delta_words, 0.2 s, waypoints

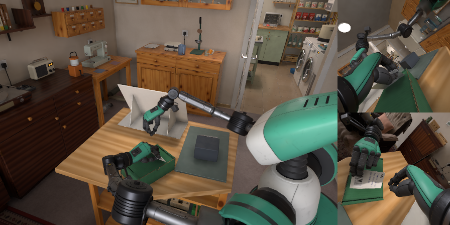R -61 621 893, 0 100 -1, -97 0 -24, 0, tips 15 41 124, 24 50 125, 6 50 124, -10 41 60, -22 41 54. L -31 678 781, 58 66 48, -58 74 -33, 0, tips 15 -41 123, 23 -52 125, 5 -52 125, -10 -43 56, -22 -42 51. Base. Camera 791, 2 49 87, 100 -3 0

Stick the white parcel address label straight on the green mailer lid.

R right 0t500503499i499498499m500499499r500499500l500500500 L left 2 down 8 near 3 ccw 1t502487495i499507497m500508496r500500500l501500500 B500500500
